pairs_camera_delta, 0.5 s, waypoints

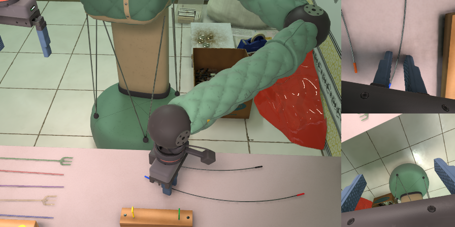R -343 -153 834, 0 71 70, -98 -15 14, 110. L -2 173 864, 0 71 71, -42 64 -64, 20. Camera 742, 0 -71 -70

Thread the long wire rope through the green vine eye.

R: position x=+0 y=-1 z=+0 rotation rx=-0.1 ry=+0.0 rz=+0.0 | L: position x=+1 y=+0 z=+0 grip=-16
